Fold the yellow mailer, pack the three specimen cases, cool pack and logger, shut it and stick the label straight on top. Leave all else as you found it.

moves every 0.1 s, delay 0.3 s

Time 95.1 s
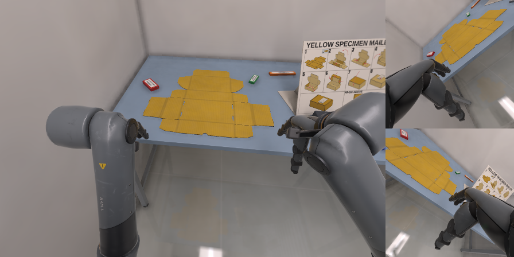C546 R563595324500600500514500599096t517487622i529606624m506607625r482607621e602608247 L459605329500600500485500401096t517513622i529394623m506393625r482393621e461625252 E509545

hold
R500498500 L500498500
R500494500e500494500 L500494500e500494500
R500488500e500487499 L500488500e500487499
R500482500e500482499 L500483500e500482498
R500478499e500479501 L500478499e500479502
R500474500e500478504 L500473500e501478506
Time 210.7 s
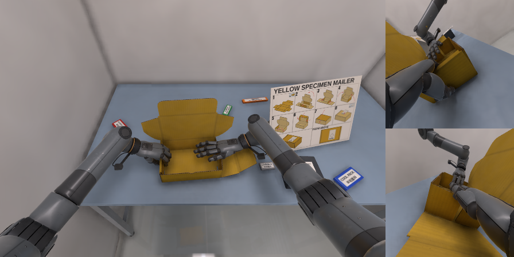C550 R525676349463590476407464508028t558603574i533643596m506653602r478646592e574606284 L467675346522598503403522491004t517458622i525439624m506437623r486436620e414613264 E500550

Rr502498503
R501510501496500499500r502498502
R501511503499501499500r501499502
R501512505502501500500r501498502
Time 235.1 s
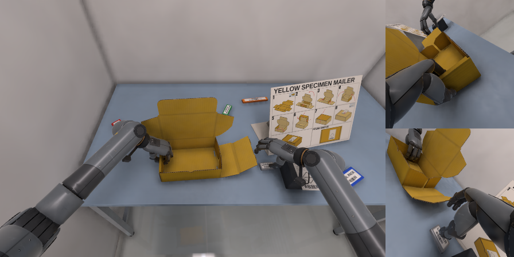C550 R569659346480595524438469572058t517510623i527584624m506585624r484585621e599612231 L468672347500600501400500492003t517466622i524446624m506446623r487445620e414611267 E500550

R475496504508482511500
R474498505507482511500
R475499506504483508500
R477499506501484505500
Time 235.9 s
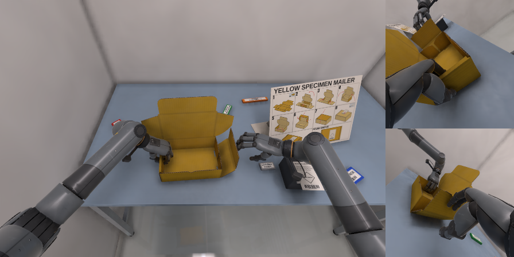C550 R549653347449583520422445530058t517510623i527583624m506585624r484585621e596613249 L468672347500600501400500493003t517466622i524446624m506446623r487445620e414611267 E500550

R471503505500485505500
R474506504500488504500
R476508504500490503500i500501499
R478509504500491502500
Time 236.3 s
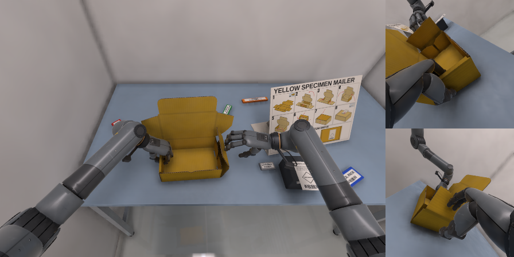C550 R536652348440580506421440508058t517510623i527584625m506585624r484585621e590612261 L468672347500600501400500493003t517466622i524446624m506446623r487445620e414611267 E500550

R487507504500494501500
R495504503i500501500
hold
hold
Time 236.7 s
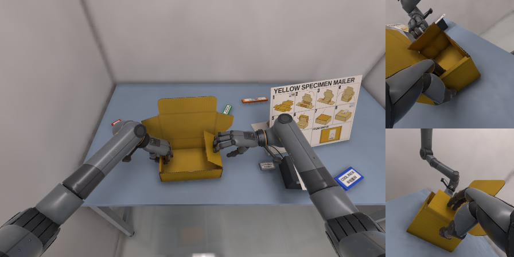C550 R527654348437577499423437497058t517510623i527584624m506584624r484585621e585611269 L468672347500600501400500493003t517466622i524446624m506446623r487445620e414611267 E500550

R489507510500497495500i500499500
R480512516500495489500
R481512514500496485500r500499500
R489512507500499483500
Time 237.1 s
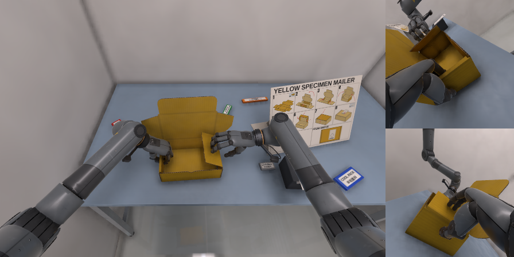C550 R526655350439579498421439496058t517510623i527585625m506584624r484585621e583611272 L468672347500600501400500492003t517466622i524446624m506446623r487445620e414611267 E500550

R495511503501500482500
R496511502501500484500m500499501
R497508502501500490500
hold
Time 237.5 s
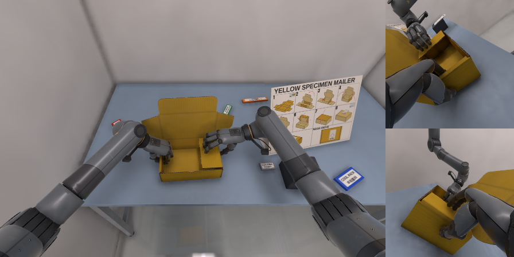C550 R521659352456590496410456493058t517510623i527584625m506585624r484584621e582609276 L469672347500600501400500493003t517466622i524446624m506446623r487445620e414611267 E500550

hold
R500508502500500494500t500503500i500497500r500497500
R499513502500500489500t500509500i499491500r501492500
R500514503500500492500t500512500i500499500m500500499r501488500
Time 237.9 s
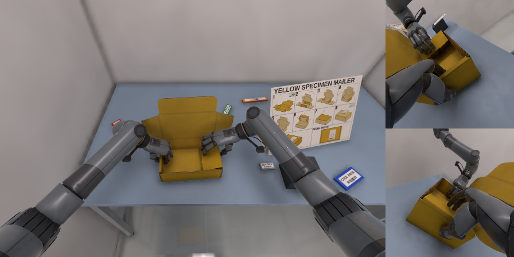C550 R521662352468595498406467492058t517510623i527584625m506584625r484584621e582609276 L469672347500600501400500493003t517466622i524446624m506446623r487445620e414611267 E500550

R502513503t500511500i500502500r501488500
R503512502500500501500t500504500i500497500m500497500r500499500
R503510502t500503499m500497500
R503508502499500502500t501505499i499493500m500495500r500501500
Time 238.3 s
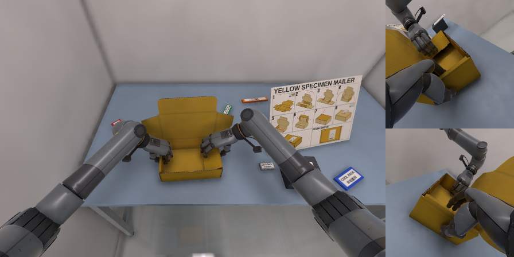C550 R522666353478597498403477492049t517518624i527581625m506584624r485574621e581608277 L468672347500600501400500493003t517466622i524446624m506446623r487445620e414611267 E500550

R502507502499500503500t501507499i500494499m500495499
R503506502t500507499i500494499
R504505503500500502500t500508499i499493499m500496500r500498500
R504504503500500503500t500507499i500493499m500497500r500497500
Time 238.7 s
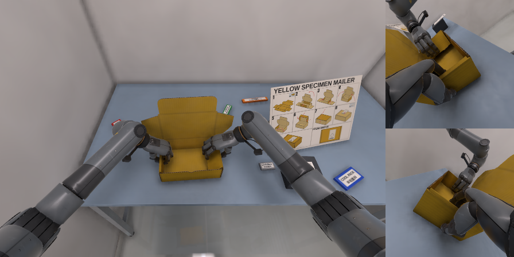C550 R523669352474597498404474492040t517521623i526576625m506579624r485575621e581609277 L468672347500600501400500492003t517466622i524446624m506446623r487445620e414611267 E500550

R503503503499500504500t500507499i499492499m500496500r500498500
R503503502499500504500t500507499i499491499m500496500r500498500
R504503502499500503500t501508499i499490499m500496500r500497499
R507503502499500502500t501509498i499489498m500496499
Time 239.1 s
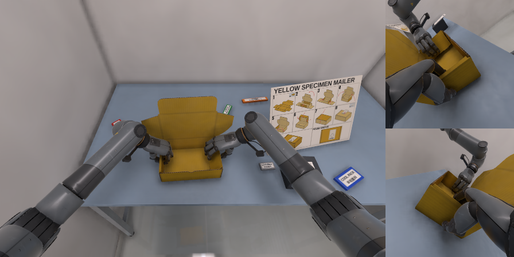C550 R524670353471596498405471492031t517527622i526573624m506575624r485573621e580609277 L468672347500600501400500493003t517466622i524446624m506446623r487445620e414611267 E500550

R508504502499500502500t501510498i499487498m500495499r500497499
R509505502t501510498i499486497m500494499
R509505502i499485496m500493498r500496500
Rt501508498i499484496m500492498
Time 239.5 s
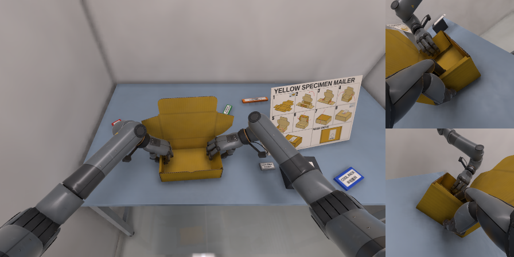C550 R526670352467594497406467492024t517531622i526572625m506573624r485572621e581608277 L469672347501600501400501493003t517466622i524446624m506446623r487445620e414611267 E500550

R506503502t501508498i499483496m500492498r500496499
Rt501508498m500492498r500495499
Rt501508497i499484495r500495499
Rt501509497i499484495
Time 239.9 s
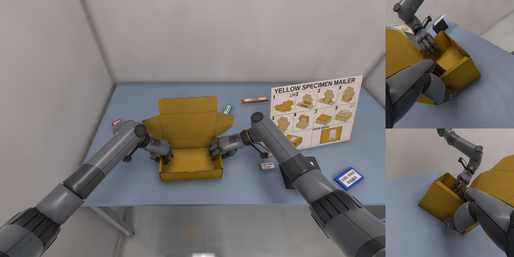C550 R527671352466594497406466492014t517537621i525568625m506569624r485570621e581608277 L469672347501600501400501493003t517466622i524446624m506446623r487445621e415611267 E500550

Rt502510497i499484495r500496499
Rt502511496i499484494m500493497r500496499
Ri499483494
Rt502512495r500496499
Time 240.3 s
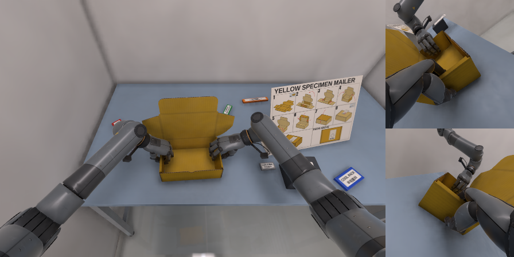C550 R527671352466594497406466492012t517538621i525566625m506567624r486568620e581608277 L469672347501600501400501493003t517466622i524446624m506446623r487445621e415611267 E500550

Rt502511496r500496499
hold
hold
R506502502500501501500
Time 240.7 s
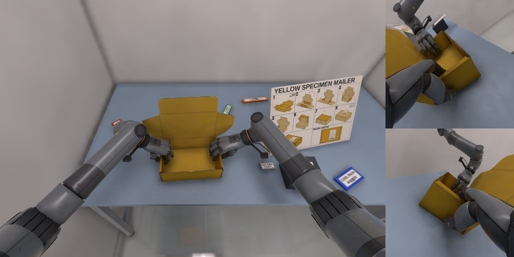C550 R527671352467594497406466492011t517539620i525566624m506567623r486567620e581608277 L469672347501600501400501493003t517466622i524446624m506446623r487445621e415611267 E500550

R508503502
R509505502 L497512500
R508507502
R507509502t501509497i499486496r500496499
R506510502
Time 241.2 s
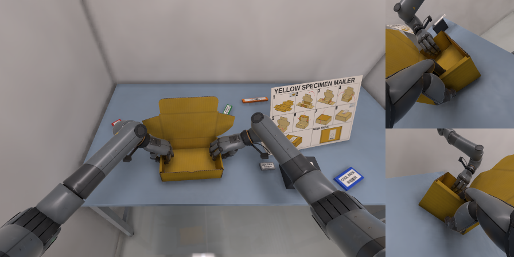C550 R528672352466594498406466492011t517539620i525566624m506566623r486567620e581608277 L469672347501600501400501493003t517466622i524446624m506445624r487445621e415611267 E500550

Rt503514494m500496499r500498500
hold
hold
R507511502
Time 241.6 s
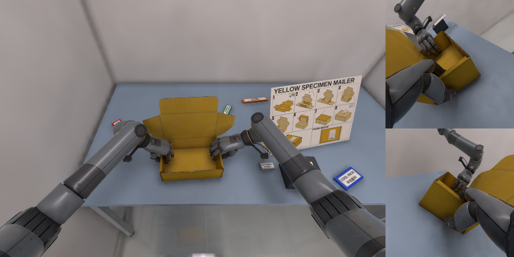C550 R528672353467594498406467492010t517539620i525565624m506566623r486567620e581608278 L469672347501600501400501493003t517465622i524446624m506445624r487444621e415611268 E500550

R508512502
hold
hold
R507513502
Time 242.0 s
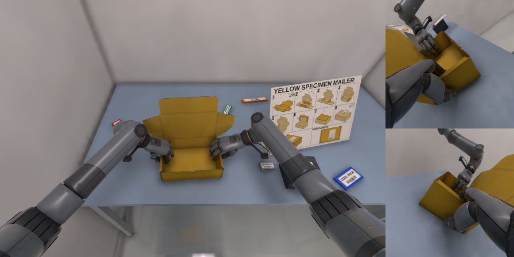C550 R528672353467594498406467492010t517540620i525565624m506566623r486567621e581608278 L469672347501600501400501493003t517465622i524446624m506445624r487444621e415611268 E500550

R507515502
Rt502512495i499487496r500497500
R501503503499500500500 L501502504499500500500
hold
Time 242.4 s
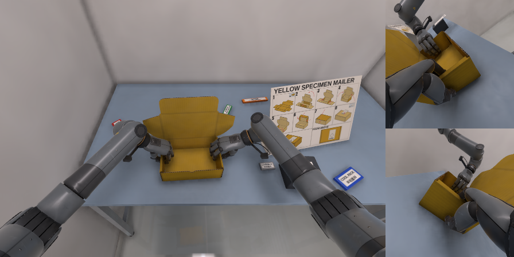C550 R528672354467594498406467492009t517540620i525565624m506566623r486567620e581608278 L469672348501600502400501493003t517465622i524446624m506445624r487444621e415611268 E500550

Rr500497499
Rt502514495i499486497m500495499r500497499 L500503500
R500503500
R501504500i499488496 L499504500
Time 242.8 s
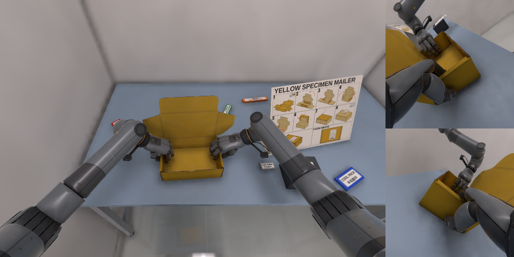C550 R528672352469595498405469493008t517540620i525564624m506565623r486566621e581608276 L469672347501600501400501493004t517466622i524446624m506445624r487445621e415610267 E500550

R503507500500500502500t503513495i499490496m500497499r500498500 L499506500
R504509501500500503500t502511496i499491497m500498499r500499500 L499508499500500501500
R504512500t502509497 L498511499499500502500
R504514500r500498499 L498512499
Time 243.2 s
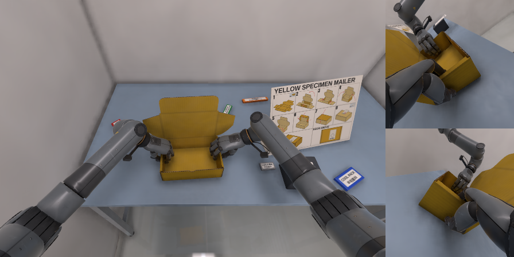C550 R528672353468595498406468493008t517539620i525563624m506564623r486565621e581608277 L469672347501600501400501493004t517466622i524446624m506445624r487444621e415611267 E500550

Rt502510497m500497499r500497499
Rt502511496i499489497
hold
Rt502513496i499488497m500496499
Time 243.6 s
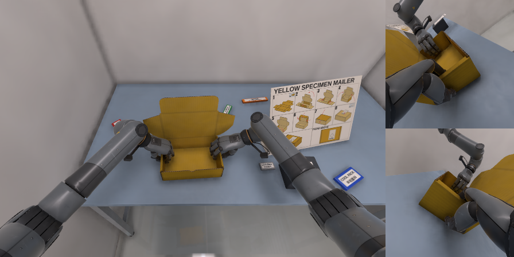C550 R528672354467595499406467493008t517539620i525563624m506564623r486565621e580608279 L470672348500600502400501493004t517465622i524446624m506445624r487444621e415611269 E500550

R504514500
R503515500
R503516500t502512496m500497499
R502517500t502511496i499489497
R502518500
R502518500t502510497i499490497m500498499
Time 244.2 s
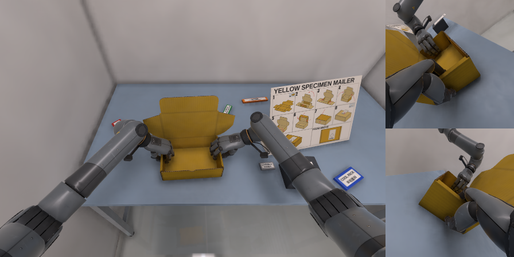C550 R528672354468595499406468493008t517539620i525563624m506564623r486564621e580608279 L469672348500600502400501493004t517465622i524446624m506445624r487444621e415611269 E500550

R502518500t502511497
Ri499490497
Rt502512496
hold
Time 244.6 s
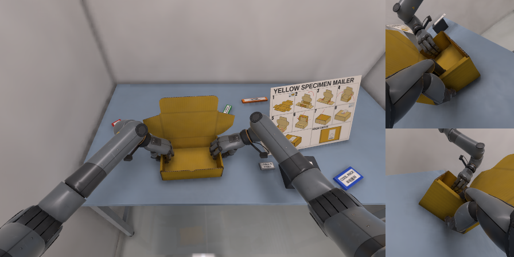C550 R527672354468595499406468493007t517539620i525562623m506563623r486564620e580608279 L469672348500600502400500493004t516465622i524446624m506445624r487444621e415611269 E500550

hold
hold
R502519500
R502520500
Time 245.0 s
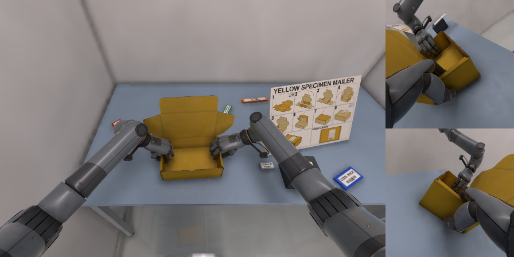C550 R527672354468595499406468493007t517539620i525562623m506563623r486563620e580608279 L469672348500600502400500493004t516465622i524446624m506445624r487444621e415611269 E500550

hold
R500503504499500500500 L500503504499500500500
hold
hold
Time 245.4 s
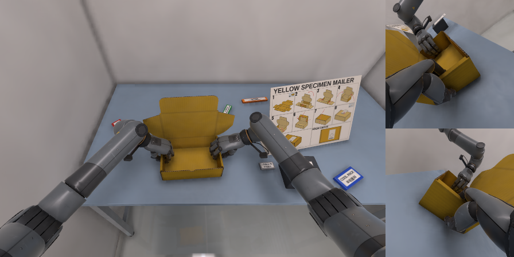C550 R527673355468595499406468493007t518539620i525561623m506562623r486563620e580608279 L469672349500600502400500493004t516465622i524446624m506445624r487444621e415611269 E500550

Rt502513496i499491498m500498500r500499500
hold
R500507500t502511496i499493498m500499500
R500512500t501509497i500495498
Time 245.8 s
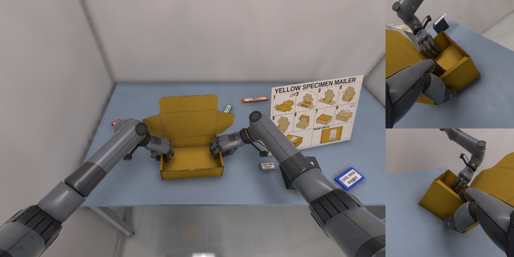C550 R528672354470595499405470493006t517539621i525560623m506562623r486563620e580608278 L469672348501600501400501493004t517466622i524446625m506445624r487445621e415610268 E500550

R500516500t501507498i500496499m500501500
R499518499t501506499 L501504501
R499519499t501506499 L500504502
hold
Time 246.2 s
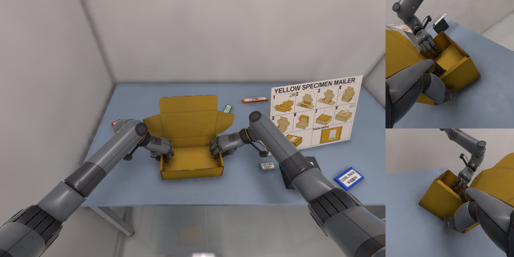C550 R527673355469595500405470493006t517538621i525560623m506562623r486562620e579608279 L469672348500600502400501493004t517466622i524446625m506445624r487445621e415610269 E500550

R501514499
hold
hold
R501509499499498499500t501510496i500495498 L500505501
